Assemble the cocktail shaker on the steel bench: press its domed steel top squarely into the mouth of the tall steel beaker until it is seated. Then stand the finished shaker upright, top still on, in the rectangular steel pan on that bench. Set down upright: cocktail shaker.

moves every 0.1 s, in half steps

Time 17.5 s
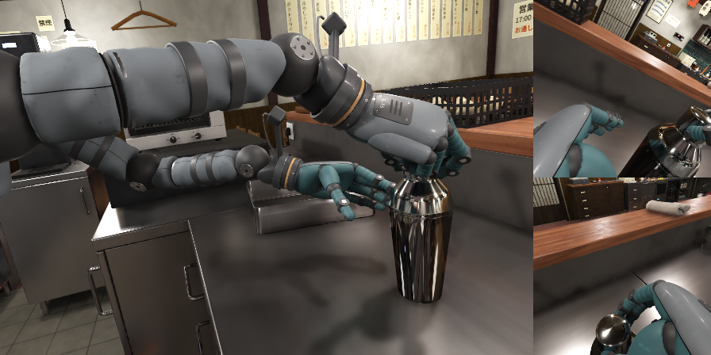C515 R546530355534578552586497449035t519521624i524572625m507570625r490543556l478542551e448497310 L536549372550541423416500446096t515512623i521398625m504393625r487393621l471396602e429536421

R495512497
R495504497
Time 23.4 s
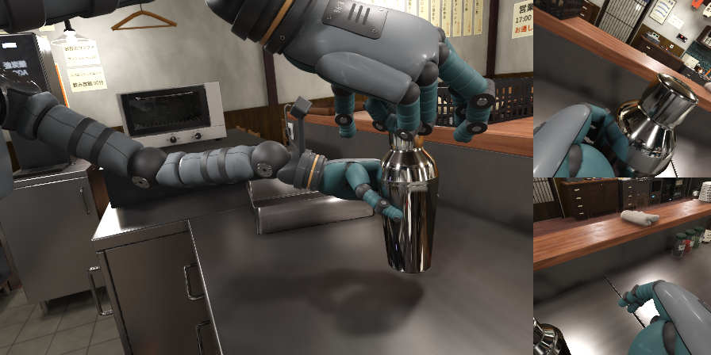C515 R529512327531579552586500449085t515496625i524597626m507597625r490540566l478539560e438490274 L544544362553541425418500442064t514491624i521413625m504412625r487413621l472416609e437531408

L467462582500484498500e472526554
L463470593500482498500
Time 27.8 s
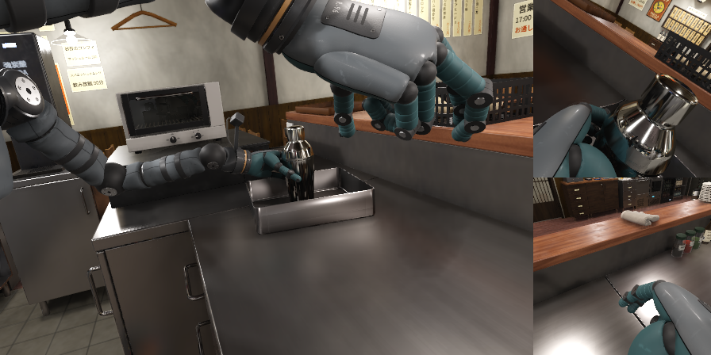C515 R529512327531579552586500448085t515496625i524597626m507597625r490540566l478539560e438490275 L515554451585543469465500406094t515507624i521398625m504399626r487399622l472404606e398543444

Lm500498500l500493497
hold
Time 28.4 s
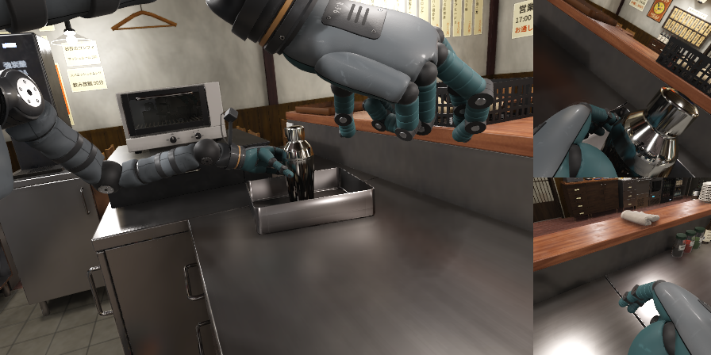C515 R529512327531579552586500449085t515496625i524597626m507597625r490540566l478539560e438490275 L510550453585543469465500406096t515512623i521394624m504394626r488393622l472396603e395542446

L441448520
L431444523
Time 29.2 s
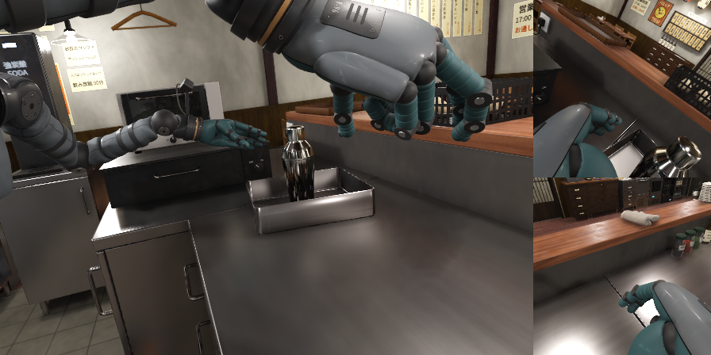C515 R528512327531579552586500449085t515496625i524597626m507597625r490540566l478539560e439490275 L487532461584544469465500406096t515513623i521394624m504394626r488393622l472396602e373529459

hold
hold
hold
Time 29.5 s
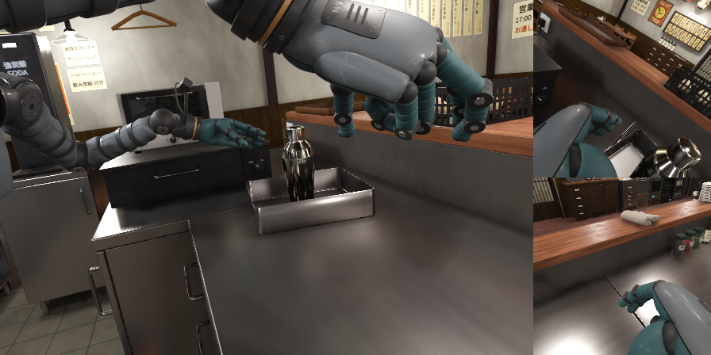C515 R529512327531579552586500448085t515496625i524597626m507597625r490540566l478539560e439490275 L487531461584544469465500406096t515513623i521394624m504394626r488393622l472396602e372529459

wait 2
L496500499
hold
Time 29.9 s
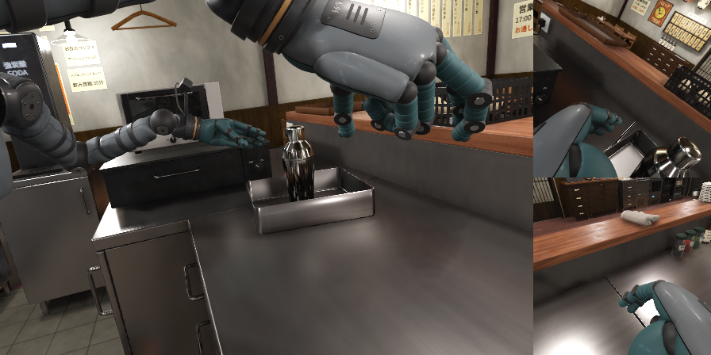C515 R528512327531579552586500448085t515496625i524597626m507597625r490540566l478539560e439490275 L486532462584543469465500406096t515513623i521394624m504394626r488393622l472396602e372529458

L498500499
hold
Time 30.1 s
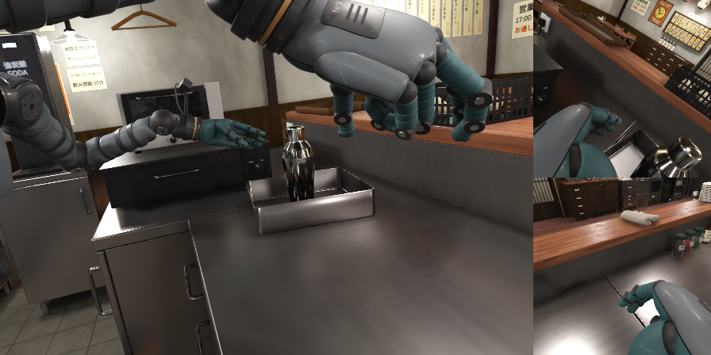C515 R528512327531579552586500448085t515496625i524597626m507597625r490540566l478539560e439490275 L486532462584543469465500406096t515513623i521394624m504394626r488393622l472396602e372529458

hold
hold
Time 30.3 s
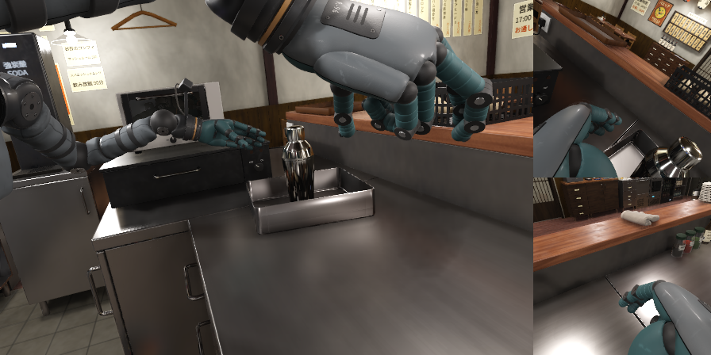C515 R528512327531579552586500448085t515496625i524597626m507597625r490540566l478539560e439490275 L486532462584543469465500406096t515513623i521394624m504394626r488393622l472396602e372529458

hold
hold
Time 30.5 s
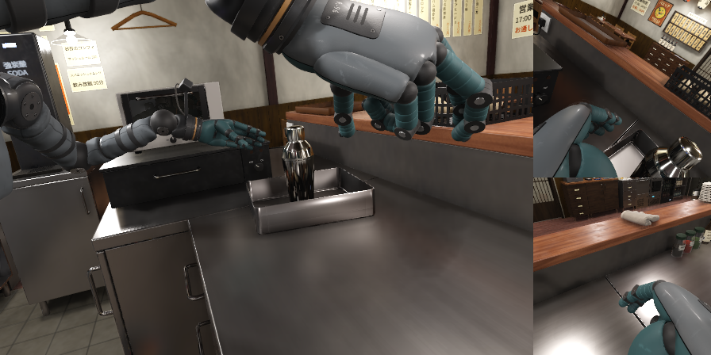C515 R528512327531579552586500448085t515496625i524597626m507597625r490540566l478539560e439490275 L486532462584543469465500406096t515513623i521394624m504394626r488393622l472396602e372529458

hold
hold
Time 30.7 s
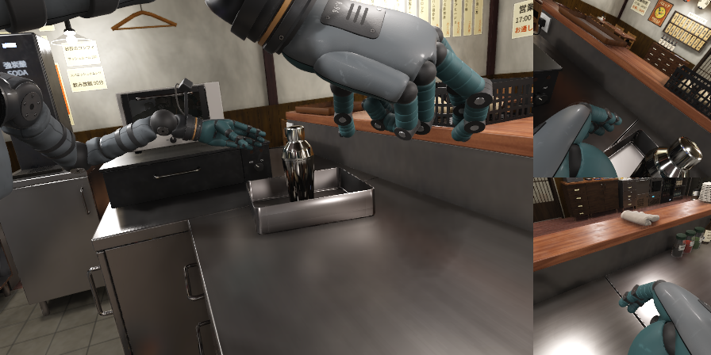C515 R528512327531579552586500448085t515496625i524597626m507597625r490540566l478539560e439490275 L486532462584543469465500406096t515513623i521394624m504394626r488393622l472396602e372529458

done
